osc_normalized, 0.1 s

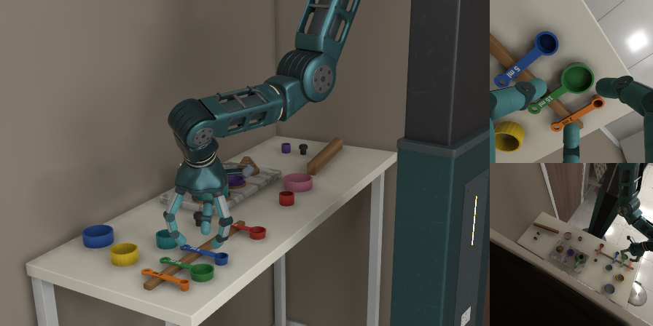R 204 357 81, 2 6 -100, -50 86 4, 57, tips 0 -37 152, 32 18 152, -32 18 152. Base. Camera -588 1151 590, 62 -72 -31, -77 -64 -3

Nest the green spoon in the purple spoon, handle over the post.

[-0.010, 0.013, -0.059, -0.019, 0.006, -0.010, 0.22, 0.000, 0.000, 0.000, 0.000, 0.000, 0.000, 0.000, 0.000, 0.000, 0.000, 0.000, 0.000]
